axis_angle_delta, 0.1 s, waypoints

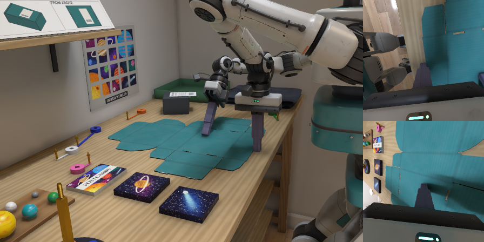R 482 -47 816, 3 60 -80, 2 -80 -60, 0. L 287 17 813, -1 0 -100, 100 0 -1, 0. Base. Camera 65 983 1216, 42 -85 -31, -90 -43 -4

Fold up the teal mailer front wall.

right position: -0.7 -0.4 -1.7; rotation: -0.73 0.68 0.07 2.9; gripper: 0.0
left position: 0.7 0.0 0.4; rotation: 0.05 -0.98 0.21 0.5; gripper: 0.0
base: 0.0 0.0 0.0
